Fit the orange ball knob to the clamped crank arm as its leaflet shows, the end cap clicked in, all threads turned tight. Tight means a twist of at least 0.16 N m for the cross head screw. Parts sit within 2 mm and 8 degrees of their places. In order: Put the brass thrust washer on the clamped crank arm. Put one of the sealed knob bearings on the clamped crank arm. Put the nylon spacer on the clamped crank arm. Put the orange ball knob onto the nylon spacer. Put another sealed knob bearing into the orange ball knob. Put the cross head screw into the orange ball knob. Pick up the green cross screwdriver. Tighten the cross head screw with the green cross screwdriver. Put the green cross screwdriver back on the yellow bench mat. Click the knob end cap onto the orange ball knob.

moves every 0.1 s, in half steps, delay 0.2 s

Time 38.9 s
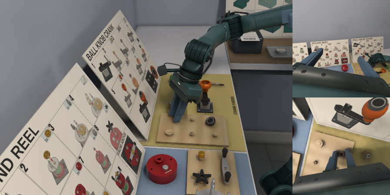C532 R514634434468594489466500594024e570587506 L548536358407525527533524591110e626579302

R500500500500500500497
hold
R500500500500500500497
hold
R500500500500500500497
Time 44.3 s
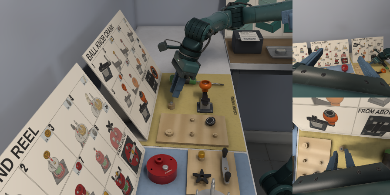C532 R515625454467594494481500598021e576582520 L548536358407525527533524591110e625579302

hold
hold
hold
R494512502
R488522501
R490524500
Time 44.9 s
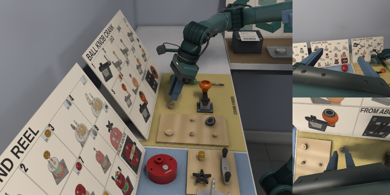C532 R514627454467594493481500598021e576583519 L549536358407525527533524591110e625579302

R493518500
R497512500
R497506500
hold
hold
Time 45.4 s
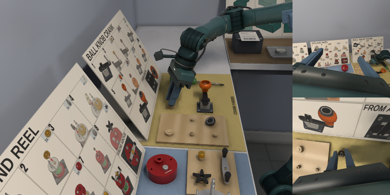C532 R512632454467594493481500598021e576585518 L549536358407525527533524591110e625579302

R500500500500500500497
hold
R500500500500500500497
hold
R500500500500500500497
